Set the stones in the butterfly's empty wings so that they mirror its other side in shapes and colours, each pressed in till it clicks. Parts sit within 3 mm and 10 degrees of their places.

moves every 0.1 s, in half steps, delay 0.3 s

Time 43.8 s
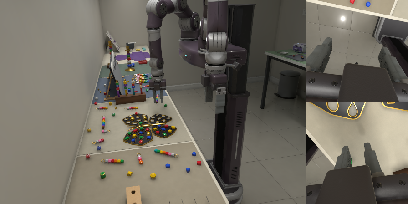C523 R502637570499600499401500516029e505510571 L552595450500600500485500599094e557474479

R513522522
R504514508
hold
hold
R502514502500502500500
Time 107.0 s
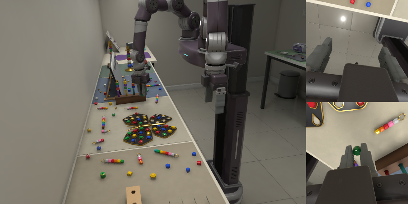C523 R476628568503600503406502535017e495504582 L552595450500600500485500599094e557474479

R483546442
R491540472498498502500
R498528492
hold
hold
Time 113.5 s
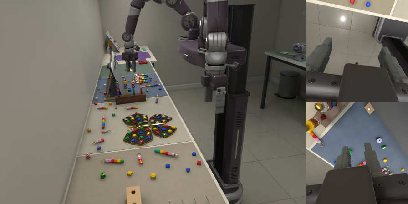C523 R457609637500600499408500540030e490490630 L552595450500600500485500599094e557474479

R491562616502504502500
R493562616502504500500
R491560612
R492554598502502502500
R494548580502502502500
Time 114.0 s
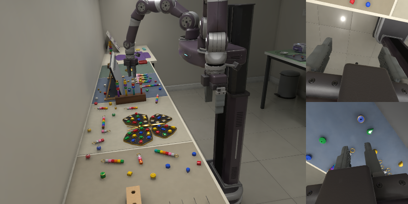C523 R454626667500600499410501544030e486507650 L551594450500600500485500599094e557474479

R497540550
R499532524
R502516510
hold
hold
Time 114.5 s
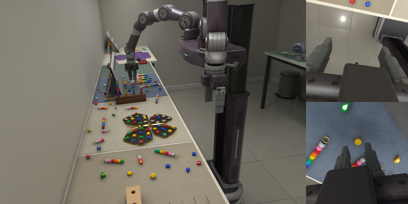C523 R452640687501600499411501545030e487527664 L551594450500600500485500599094e557474479

hold
R500500500
R500502500
R502514500500496500500
R502530498500494500500
R502538498
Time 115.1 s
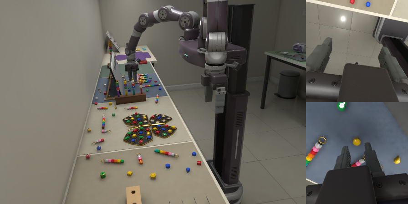C523 R452641688500600500411500545030e487529664 L551594450500600500485500599094e557474479

R500534500500498502500
R500524500
R502512500
R502504500
hold
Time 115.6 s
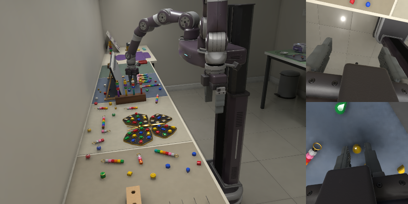C523 R452649688500600500409500542030e487537664 L551594450500600500485500599094e557474479

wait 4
R502498498
hold
hold
hold
R502498500500500500470
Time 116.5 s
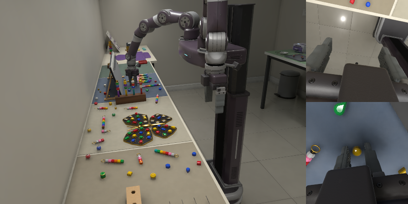C523 R452651687500600500409500542030e487538664 L551594450500600500485500599094e557474479

hold
hold
hold
R502488500
R502468500
R510448486
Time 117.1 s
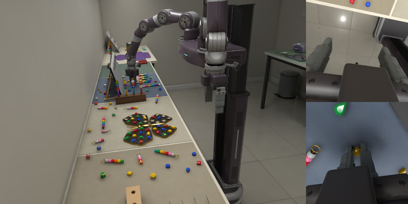C523 R452651687500600500409500542017e487538664 L551594450500600500485500599094e557474479

R525434463
R542432437500502498500
R554440413e497404462 Le500500502
R560448401498504496500
R561452397496504492500
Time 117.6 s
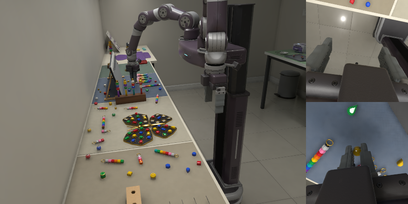C523 R455639682499600501409499542017e487526662 L551594450500600500485500599094e557474479

R561454395494504488500
R559454395494506486500
R559452393494506484500
R557452393496506484500
R555452393500506486500
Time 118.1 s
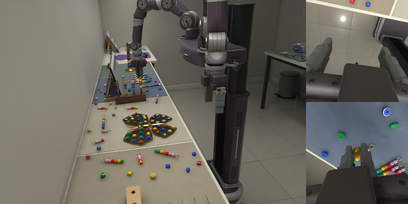C523 R470625655505600499411504546017e487504649 L551595450500600500485500599094e557474479

R551452395502506490500
R549460393504506494500
R549472391506506498500
R545492389506506500500
R543518391506506500500
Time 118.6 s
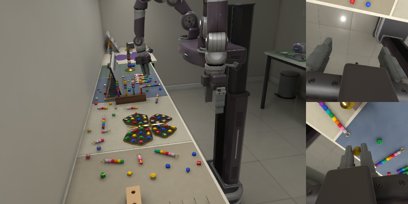C523 R484613627515599500415513551017e491490628 L551595450500600500485500599094e557474479

R539540393506506500500
R535550395506506502500
R535554395506506504500
R533554393504506504500
R531554393502504504500
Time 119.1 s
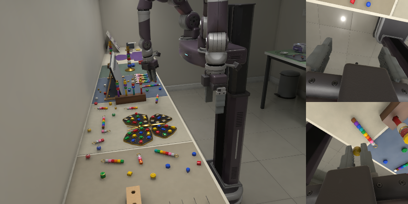C523 R495616597514599507417508556017e495489600 L552595450500600500485500599094e557474480

R529554395502504506500
R527554393498504508500
R525554391492504510500
R521550398488504512500
R514544412482504514500
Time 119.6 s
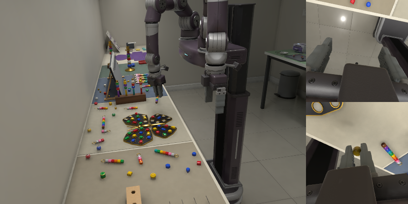C523 R502631568510599512420501560017e504504573 L552595449500600500485500599094e557474480

R510540438484502512500
R507536470490500506500
R504526492
R500512500
hold
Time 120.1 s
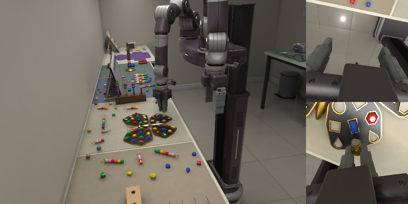C523 R506643546500600502421499562017e514517559 L552595449500600500485500599094e557474480

hold
R502500502
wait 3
R500500504
hold
R502500502
hold
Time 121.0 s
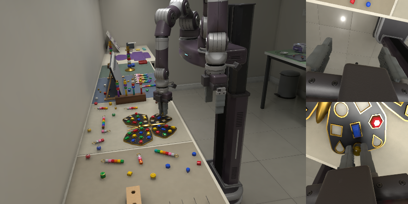C523 R506646545500600500421500562017e515521559 L552595450500600500485500599094e557474480

hold
R500504502
R500510504500502500500
R500510504
R500508502
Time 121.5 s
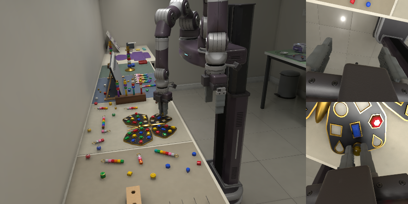C523 R506646545500600500421500562017e515521559 L552595450500600500485500599094e557474480

R500508502
R502506502
hold
hold
R502500502500500500510
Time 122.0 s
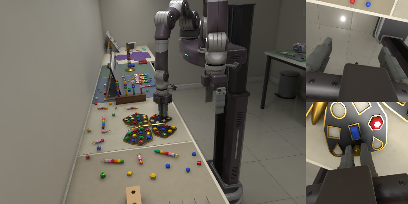C523 R506649546500600501422500562017e514524558 L552595450500600500485500599094e557474480

R502500502500500500506
hold
hold
R500496502
R500486502
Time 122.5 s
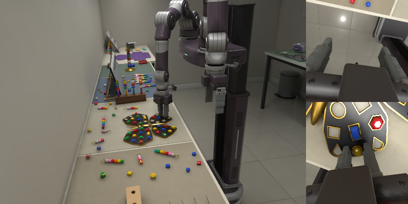C523 R506649546500600501422499562025e514524558 L552595450500600500485500599094e557474480

R502478500
R514482492
R524492487
R520502490
R510508496
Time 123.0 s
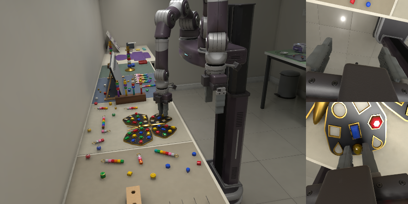C523 R506647545500600500422500562023e515522559 L552595450500600500485500599094e557474480

R502516500
R500522502
R500522504
hold
R500510502
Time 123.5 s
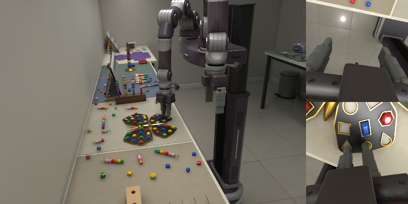C523 R509647543500600501422499562022e518522557 L552594450500600500485500599094e557474480

R500502504498500498500
R500500504
R500500502
hold
hold
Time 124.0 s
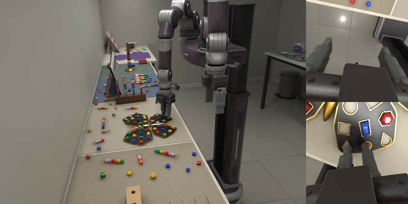C523 R509647543499600501422499562022e518522557 L552595449500600500485500599094e557474480

R500480504500500500508
R496462510
R483454542504500496500
R470456577508502494500
R461460601508502492500
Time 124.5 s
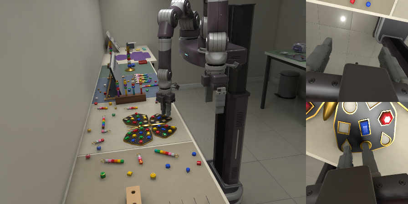C523 R509646543500600500422499562030e518521557 L552595450500600500485500599094e557474480

R459464613508502490500
R461464615508504488500
R465464615508504488500
R469464615504504490500
R473466617500504492500
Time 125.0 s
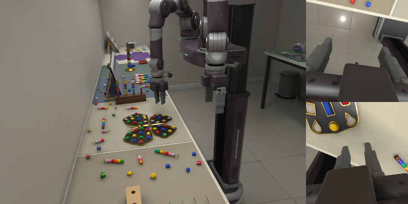C523 R501634563505600505423501563030e506509569 L552595450500600500485500599094e557474480

R475468619496504494500
R477474619496504496500
R481484620496504498500
R483496622494504500500
R487506622494506500500
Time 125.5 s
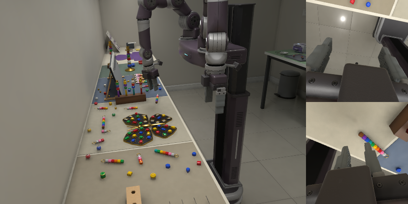C523 R493625594514599505426507566030e492500594 L552595450500600500485500599094e557474480

R489512622494506500500
R493518622496504502500
R497520624496504502500
R499520624498504506500
R501522624500504510500
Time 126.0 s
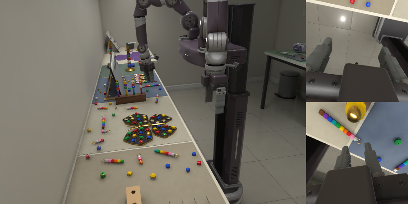C523 R488625626516599498429513569030e487499627 L552595450500600500485500599094e558474479

R505522624502504512500
R509522624504504512500
R511522624508504512500
R515522624510504512500
R519520625510502510500
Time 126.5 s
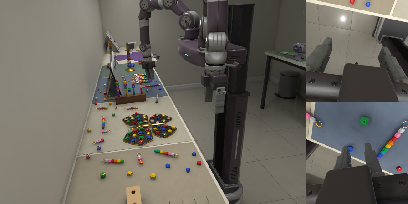C523 R488630659509599494431511572030e493505657 L552594450500600500485500599094e558474479

R521520619508502506500
R523518603
R522516583504502500500
R513520552502502500500
R505524524
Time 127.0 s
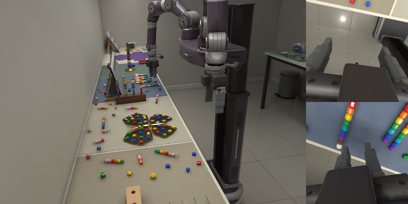C523 R493636692500600499433501574030e505512677 L552594450500600500485500599094e558474479

R502516510
R502504502
hold
hold
hold
